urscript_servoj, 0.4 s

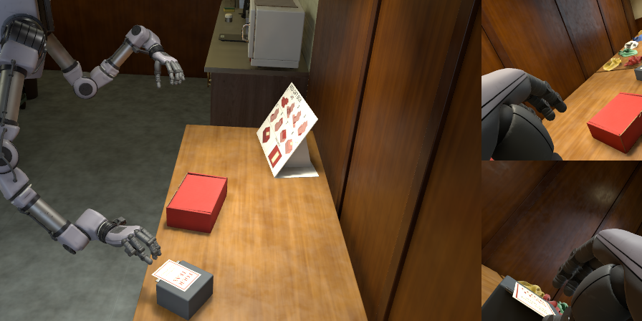R joints -27 38 62 -94 -53 158, 304 -663 882, 51 -63 -58, 37 -45 81, 31, tips 15 24 125, 23 70 125, 5 70 125, -11 40 66, -27 38 60. L joints 24 0 112 59 -99 -25, 511 75 1118, -4 -47 -88, -48 78 -40, 78, tips 15 0 125, 25 -93 125, 5 -93 125, -15 -93 122, -38 -93 107. Torso joints 561. Base. Camera 149 -1678 1763, 33 81 -49, 94 -35 5
servoj([-0.4755, 0.6615, 1.0814, -1.6332, -0.9337, 2.7623]) # right
rq_move(173) # right
set_thumb([0.015, 0.024, 0.125]) # right
set_index([0.023, 0.070, 0.125]) # right
set_middle([0.005, 0.070, 0.125]) # right
set_ring([-0.011, 0.040, 0.066]) # right
set_little([-0.027, 0.038, 0.060]) # right
servoj([0.4164, -0.0041, 1.9561, 1.0280, -1.7255, -0.4427]) # left
rq_move(48) # left
set_thumb([0.015, 0.000, 0.125]) # left
set_index([0.025, -0.093, 0.125]) # left
set_middle([0.005, -0.093, 0.125]) # left
set_ring([-0.015, -0.093, 0.122]) # left
set_little([-0.038, -0.093, 0.107]) # left
set_torso([0.561])
set_base([0.000, 0.000, 0.0000])

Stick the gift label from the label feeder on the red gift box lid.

servoj([-0.3176, 0.6395, 0.8614, -1.7938, -0.8953, 2.8963]) # right
rq_move(174) # right
set_index([0.022, 0.070, 0.125]) # right
set_ring([-0.011, 0.041, 0.066]) # right
servoj([0.4161, -0.0031, 1.9559, 1.0297, -1.7249, -0.4422]) # left
rq_move(49) # left
set_base([0.000, 0.000, 0.0001])
